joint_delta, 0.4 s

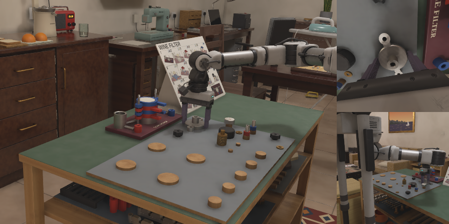R joints 51 85 -96 101 -96 86 -43, 748 -6 24, -1 0 -100, 100 6 -1, 75. Torso joints 596. Base. Camera 153 1233 497, 47 -83 -31, -86 -51 6

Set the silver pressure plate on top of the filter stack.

R499518520503520515504495
